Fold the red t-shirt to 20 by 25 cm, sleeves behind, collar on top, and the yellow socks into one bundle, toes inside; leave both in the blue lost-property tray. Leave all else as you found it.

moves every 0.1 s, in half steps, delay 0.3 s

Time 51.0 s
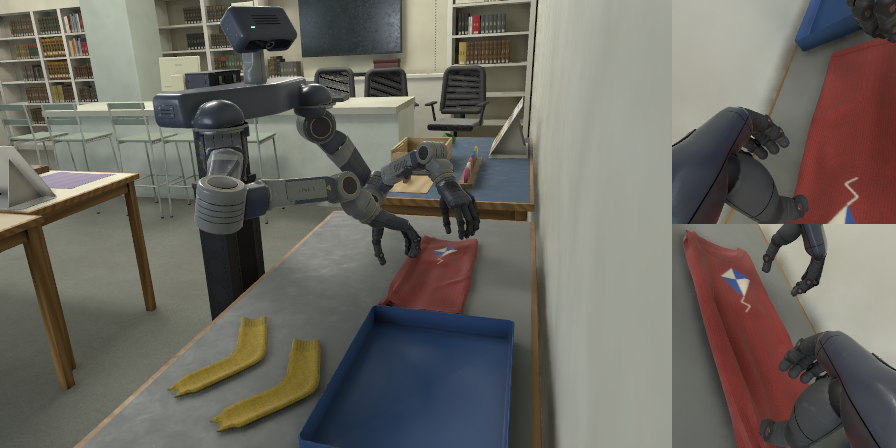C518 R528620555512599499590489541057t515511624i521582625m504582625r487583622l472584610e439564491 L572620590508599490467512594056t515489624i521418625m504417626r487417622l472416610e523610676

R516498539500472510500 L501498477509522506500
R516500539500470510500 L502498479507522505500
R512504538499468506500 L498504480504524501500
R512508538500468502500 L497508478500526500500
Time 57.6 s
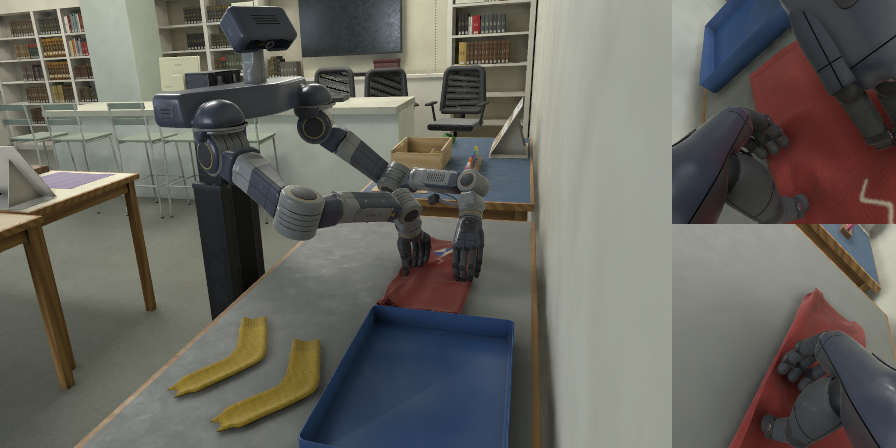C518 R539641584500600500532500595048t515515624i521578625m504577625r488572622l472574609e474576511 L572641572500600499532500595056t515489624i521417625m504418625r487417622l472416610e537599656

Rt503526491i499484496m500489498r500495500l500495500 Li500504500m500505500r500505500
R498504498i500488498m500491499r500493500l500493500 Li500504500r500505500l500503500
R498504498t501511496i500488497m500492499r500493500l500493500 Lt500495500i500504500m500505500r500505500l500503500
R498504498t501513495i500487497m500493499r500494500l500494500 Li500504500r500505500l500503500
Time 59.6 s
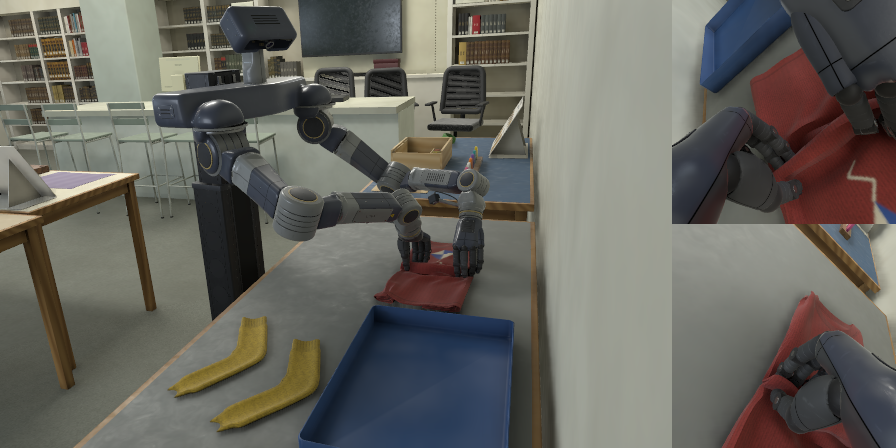C518 R539641584501600501532499595002t518543621i522560625m503559625r487555622l472556609e474577511 L572641572500600500532500595015t515472626i521440626m504444626r487450622l472442610e538599656

Lt501495499i500504498m500501499
Lt502481495i499510496m501504498
Lt504469489i498515493m501507496
Lt505463484i498519491m501509495
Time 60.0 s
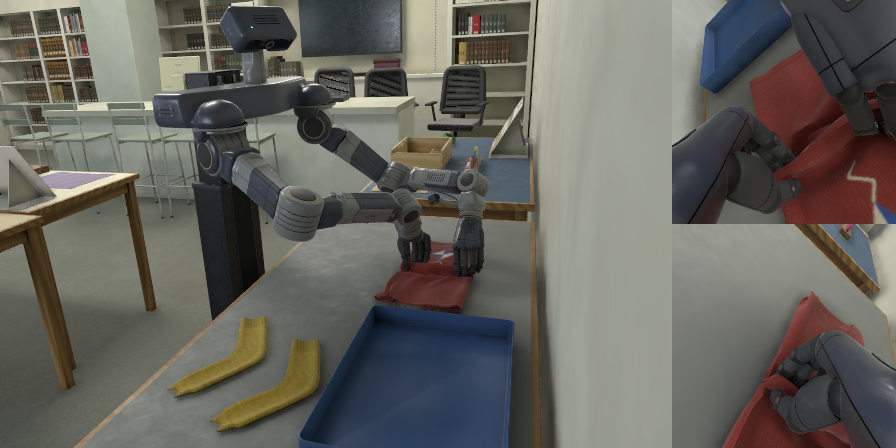C518 R539641584501600501532499595002t518543621i522560625m503559625r487555622l472556609e474577511 L572641572500600499532501595008t514471625i521447626m504450626r487452621l472449610e538599656

R496506499 Li499519491
Lm501510495
Rm501491496 Lt505465484i499519491
hold
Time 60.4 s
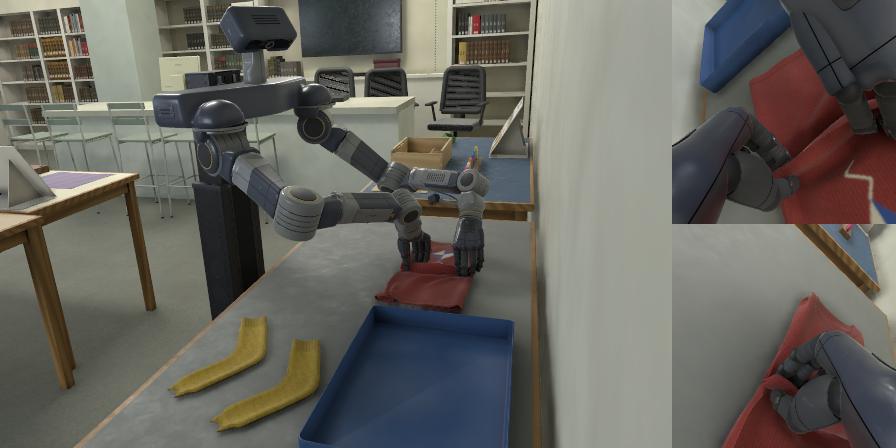C518 R539641584501600501532499595002t518543621i522560625m503559625r487555622l472556609e474577511 L572641572500600500532500595003t514467624i518449625m504449625r487453621l472451609e537599656

Li497520491m500511495
Li498520491
R496508499
Lt505464483m499512494
hold
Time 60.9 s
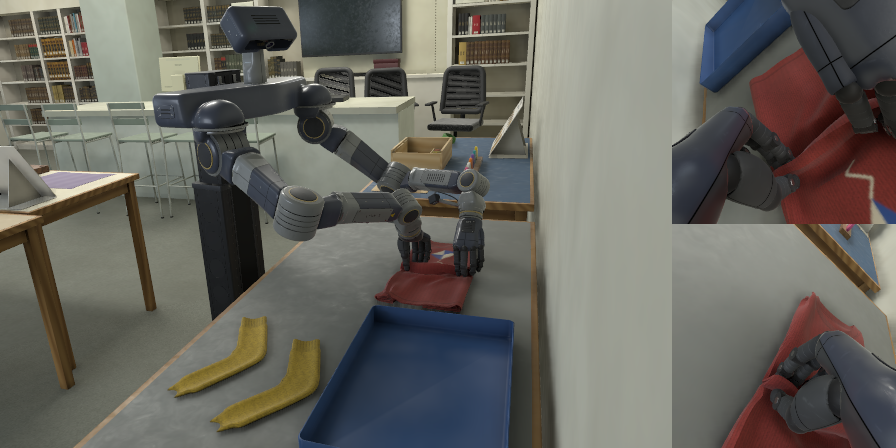C518 R539641584501600501532499595002t518543621i522560625m504559625r487555622l472556609e474577511 L572641572500600500532500595002t515466624i521449626m506449626r487453621l472451609e537599656

R496506499
Li498520490
hold
Ri498481493
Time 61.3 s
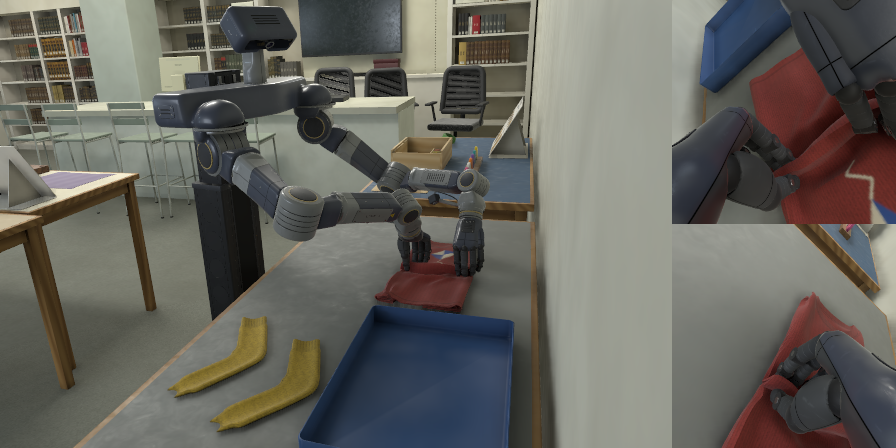C518 R539641584501600501532499595002t518543621i522560625m504559625r487555622l472556609e474577511 L572641572500600500532500595002t514467624i521450626m503449626r487453621l472451609e537599656

R498508498
Rt501522490r500498499 L498508502
R496506499m501490497l500499500
Rt501523489
Ri498480492r500498500
R496508499m500489495r501497500l501499500
Rt501524488 L498506500
hold
Rr500498499l500499500
hold
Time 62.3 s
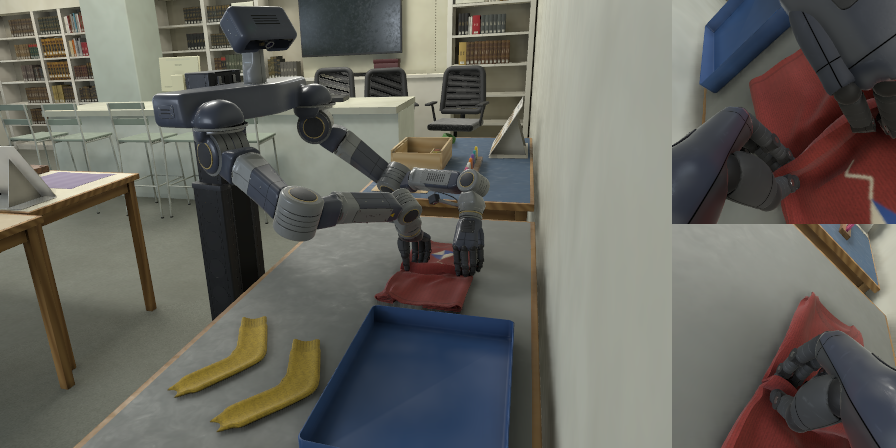C518 R539641584501600501532499595002t518542621i523560626m504558625r487554622l472554609e474577511 L572641572500600500532500595002t514467624i521450626m503449626r487453621l472451609e537599656

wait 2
R498502502 L499500504
R499494504 L500494508
R500484508i497480492 L502484512
R501472514 L505472515
R504464518 L506462517
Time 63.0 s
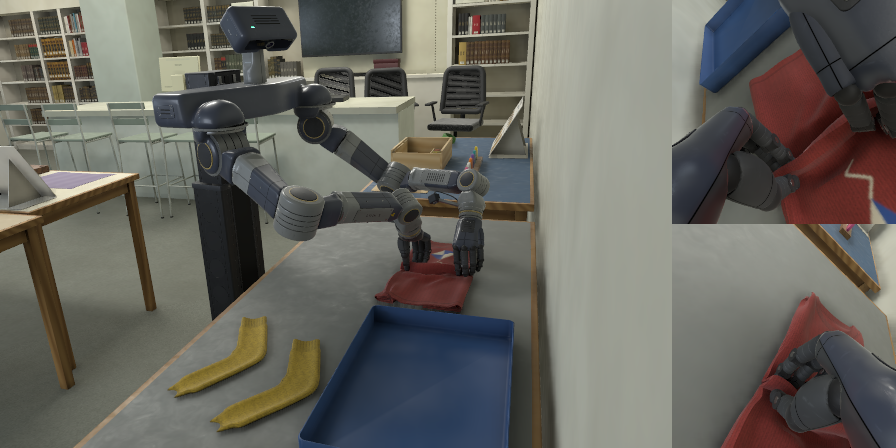C518 R539641584500600500532500595002t518542621i523560626m503557625r487553622l472553609e474577511 L572641572500600500532500595002t514467624i521450626m503449626r487453621l472451609e537599656

R504460518i499479492 L504458518
R504458518e515474505 L506458517
R503458516t502525488r500498500e515472505 L505458515
R505458513m502489496l500499500 L505458513
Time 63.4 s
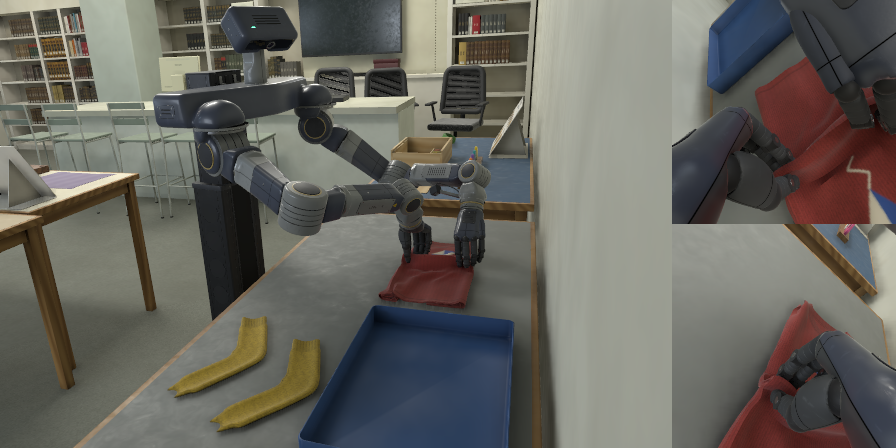C518 R540635586500600500532500595002t517542621i521560626m503557625r487553622l472553609e476574511 L574635576500600500532500595002t514467624i521450626m503449626r487453621l472451609e538598658

R502458512 L504458511
R502458510t501526487i496479491r500498499 L504458509
R502456508m500488495l500499500 L504456507
R501458506i497478491 L502456508
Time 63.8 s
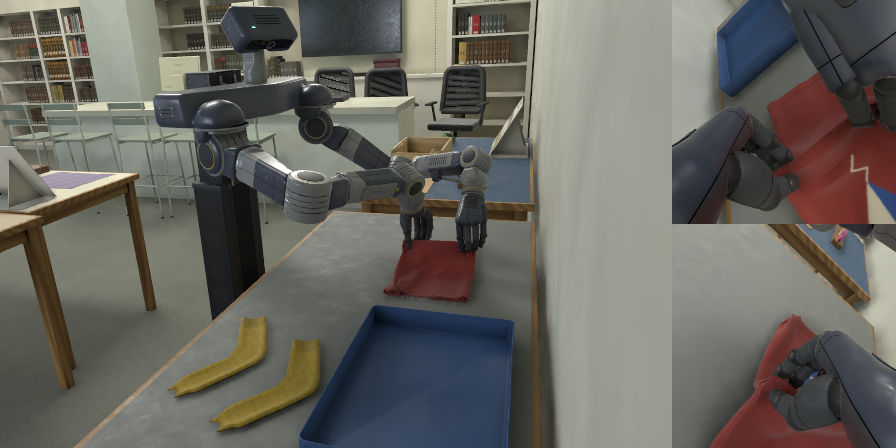C518 R541627589500600500532500595002t518542622i524559626m503557625r487552622l472553609e479568512 L575627578500600500532500595002t514467624i521450626m503449626r487453621l472451609e540595660

R501458506e509474504 L503456505
R501456506t502527487r501498500 L501458504
R501456506l500499500 L501456504e514474499
R501456504t502528486i497478491 L503456504e515472501
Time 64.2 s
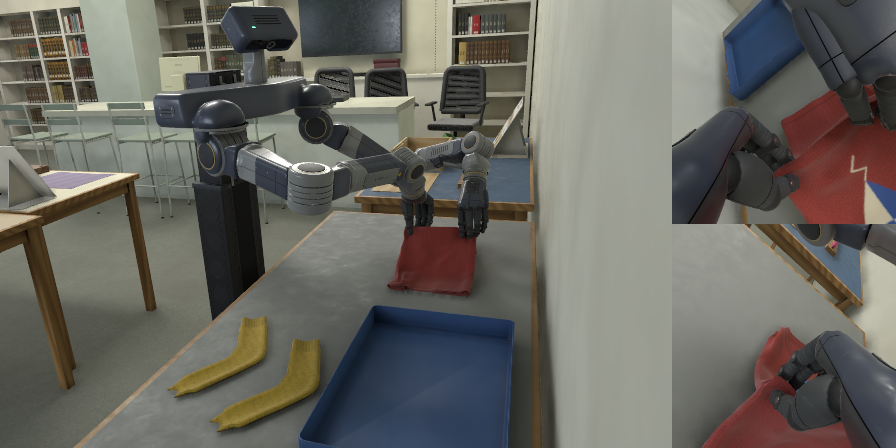C518 R542618591500600500532500595001t517542622i520560626m503556626r487551622l472552609e480564513 L576618580500600500532500595002t514467624i521450626m503449626r487453621l472451609e543592661

R501456504i497477491m502488494r500497499 L503456505
R501456504 L503456504
R501456504 L501456504
R502456502i504477491l500499500e507474505 L500456502
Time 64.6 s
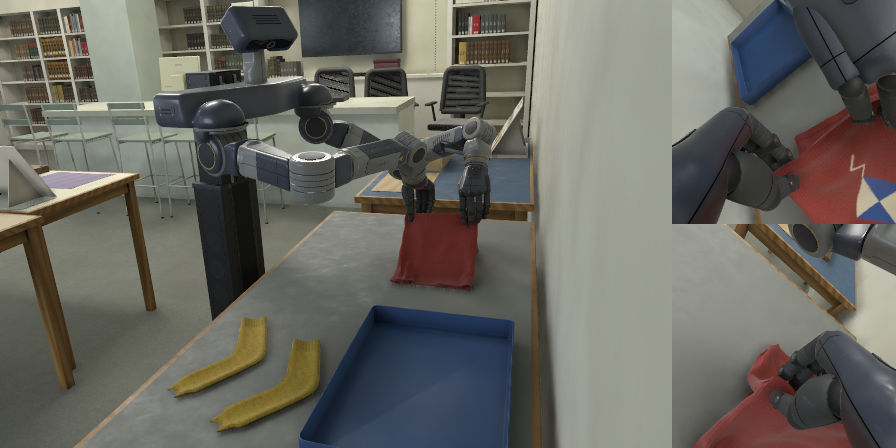C518 R543607592500600500532500595001t516542622i517560626m502556626r488551623l472551609e482559513 L577607581500600500532500595002t514467624i521450626m503449626r487453621l472451609e545586661

R503456504 L502456502
R501456504 L502454502
R500456502 L502454502
R502454500 L502454502
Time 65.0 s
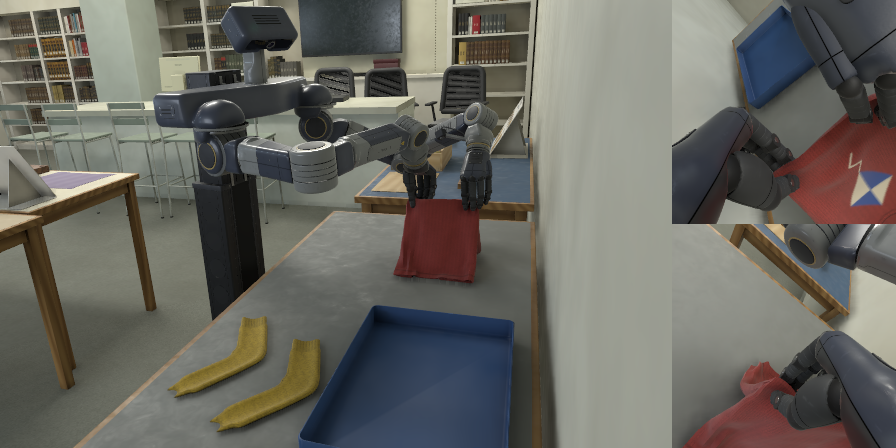C518 R544598593500600500532500595001t517542623i518559627m503555626r487550622l472550609e483554514 L578598582500600500532500595002t514467624i521450626m503449626r487453621l472451609e548582660

R502454500e506474509 L500454502
R500460500 L500458500
R500466500 L500464500
R500472500 L500472500
